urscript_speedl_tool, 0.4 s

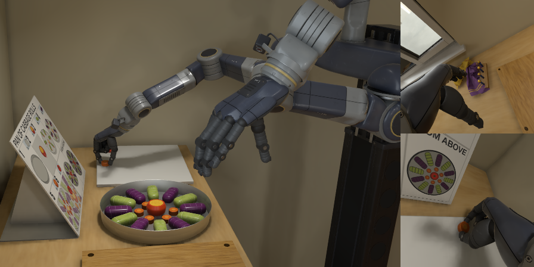R -287 643 1551, 0 100 0, -94 0 34, 10, tips 15 29 124, 16 64 126, 6 44 70, -10 40 62, -21 40 55. L 69 288 725, 0 100 0, 91 0 42, 96, tips 15 12 123, 21 -106 124, 4 -106 125, -13 -107 122, -28 -104 102. Base. Camera 675, 2 32 95, 100 -5 0

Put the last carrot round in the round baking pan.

speedl(in_tool([0.016, -0.025, -0.114, 0.00, 0.00, 0.00]), a=5) # right
rq_move(255) # right
set_thumb([0.000, -0.002, 0.002]) # right
set_index([0.000, 0.000, 0.000]) # right
set_middle([0.000, 0.000, -0.009]) # right
set_ring([0.000, 0.002, -0.008]) # right
set_little([-0.002, 0.000, -0.005]) # right
speedl(in_tool([0.000, 0.000, 0.000, 0.00, 0.00, 0.00]), a=5) # left
rq_move(0) # left
set_thumb([0.000, 0.000, 0.000]) # left
set_index([0.000, 0.000, 0.000]) # left
set_middle([0.000, 0.000, 0.000]) # left
set_ring([0.000, 0.000, 0.000]) # left
set_little([0.000, 0.000, 0.000]) # left
set_base([0.000, 0.000, 0.000])
